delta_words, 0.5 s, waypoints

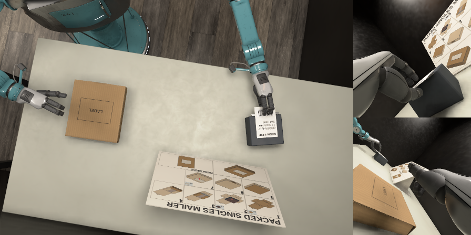R -421 1063 115, 54 79 -29, 70 -61 -37, 0, tips 64 95 80, 23 72 101, 5 75 107. L 320 1079 112, 22 59 -78, -16 81 57, 18, tips 15 -30 125, 21 -63 126, 4 -63 126. Base. Camera 1160, 0 100 8, 100 0 0

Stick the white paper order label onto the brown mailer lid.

R right 0t500500500i500500500m500500500 L right 2 down 1 near 7 tipaway 0 close 2t500498500i500501500m500502500
